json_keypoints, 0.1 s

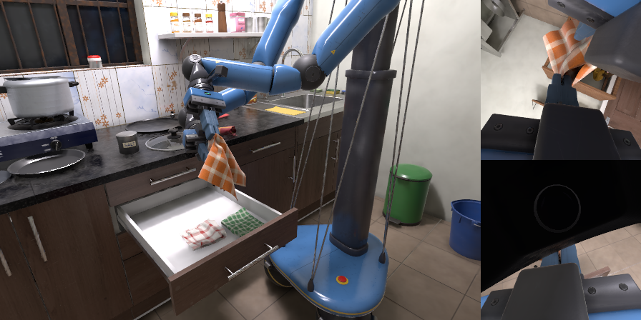R 601 93 908, 12 94 -31, 99 -10 9, 7. L 603 115 987, 17 76 -63, -96 -2 -28, 3. Base. Camera 873 728 1182, -46 -81 -37, -86 50 -4
{"right": {"points": [586.6, -20.3, 945.3, 587.5, 94.0, 906.4, 614.4, 91.4, 908.8]}, "left": {"points": [582.9, 24.3, 1063.5, 592.0, 114.7, 984.3, 613.6, 115.2, 990.5]}, "base": [0.0, 0.0, 0.000]}

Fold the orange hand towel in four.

{"right": {"points": [586.1, -19.8, 966.9, 588.0, 94.4, 928.1, 612.8, 92.0, 930.3]}, "left": {"points": [582.5, 24.8, 1084.1, 590.7, 115.2, 1004.7, 613.9, 115.7, 1011.4]}, "base": [0.1, 0.1, 0.000]}
